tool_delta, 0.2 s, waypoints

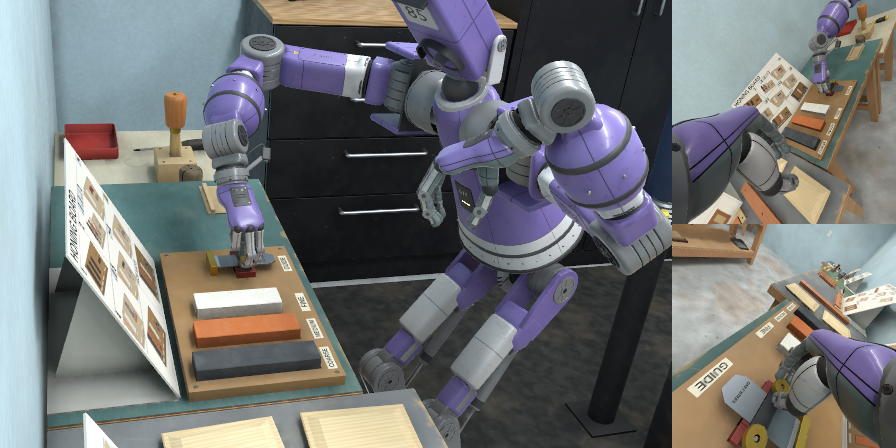R -97 776 1360, -1 100 1, 42 1 -91, 16, tips 15 32 124, 23 62 124, 6 63 124, -10 42 56. L 211 493 1025, 0 100 0, 95 0 -30, 30, tips 15 -24 124, 21 -69 126, 4 -69 125, -12 -70 122. Base. Camera 834, 4 45 89, 100 -9 0

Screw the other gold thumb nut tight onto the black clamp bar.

R499501502500501559486t503528488i498488496m499486494r499501500 L499500501500500500499t500500500i500500500m500501499 B501500500
